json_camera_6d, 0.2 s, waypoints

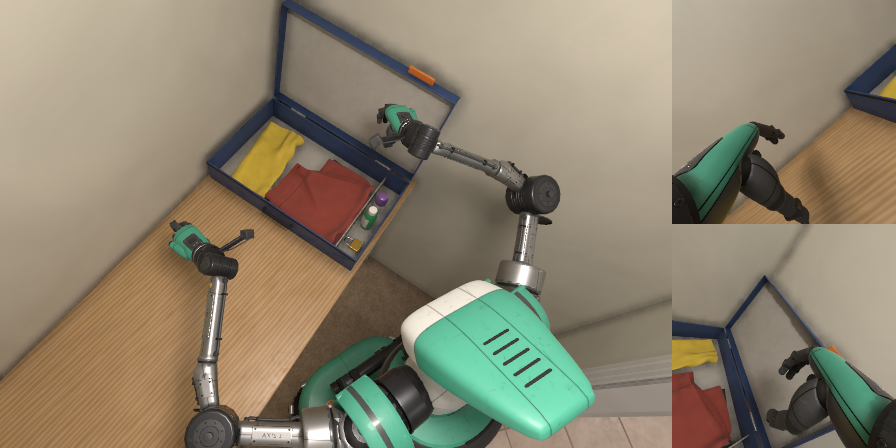R 131 -247 1099, -17 17 97, -13 -98 15, 52, tips 15 13 125, 24 80 125, 7 80 125, -10 40 66, -21 39 60. L -376 51 1083, -32 23 92, 66 75 4, 96, tips 15 12 123, 24 -106 124, 6 -106 125, -10 -41 66, -21 -39 59. Base. Camera 1265, 14 -43 -89
{"right": {"position": [0.131, -0.247, 1.099], "rotation": [-0.977, 0.098, -0.192, -0.128, -0.980, 0.151], "gripper": 0.052, "thumb": [0.015, 0.013, 0.125], "index": [0.024, 0.080, 0.125], "middle": [0.007, 0.080, 0.125], "ring": [-0.010, 0.040, 0.066], "little": [-0.021, 0.039, 0.060]}, "left": {"position": [-0.376, 0.051, 1.083], "rotation": [0.683, -0.616, 0.394, 0.658, 0.752, 0.036], "gripper": 0.096, "thumb": [0.015, 0.012, 0.123], "index": [0.024, -0.106, 0.124], "middle": [0.006, -0.106, 0.125], "ring": [-0.010, -0.041, 0.066], "little": [-0.021, -0.039, 0.059]}, "base": [0.000, 0.000, 0.000]}

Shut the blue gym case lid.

{"right": {"position": [0.148, -0.278, 1.092], "rotation": [-0.992, -0.022, -0.121, 0.006, -0.992, 0.125], "gripper": 0.052, "thumb": [0.015, 0.013, 0.125], "index": [0.024, 0.080, 0.125], "middle": [0.007, 0.081, 0.125], "ring": [-0.010, 0.040, 0.066], "little": [-0.021, 0.039, 0.059]}, "left": {"position": [-0.376, 0.052, 1.083], "rotation": [0.683, -0.616, 0.394, 0.658, 0.752, 0.036], "gripper": 0.096, "thumb": [0.015, 0.012, 0.123], "index": [0.024, -0.106, 0.125], "middle": [0.006, -0.106, 0.125], "ring": [-0.010, -0.041, 0.066], "little": [-0.021, -0.039, 0.059]}, "base": [0.000, 0.000, 0.000]}
